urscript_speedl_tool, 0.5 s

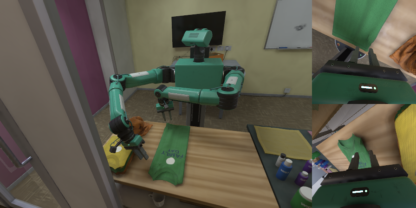R -105 578 519, 45 88 -14, -75 46 48, 32. L 41 574 836, 17 99 -1, -99 17 3, 30. Base. Camera 1458, -3 48 88, 100 7 0

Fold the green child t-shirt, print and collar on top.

speedl(in_tool([-0.055, 0.002, -0.045, -0.10, 0.04, 0.56]), a=5) # right
rq_move(164) # right
speedl(in_tool([0.100, -0.134, -0.029, -0.33, -0.14, -0.55]), a=5) # left
rq_move(175) # left
set_base([0.000, 0.000, 0.000])
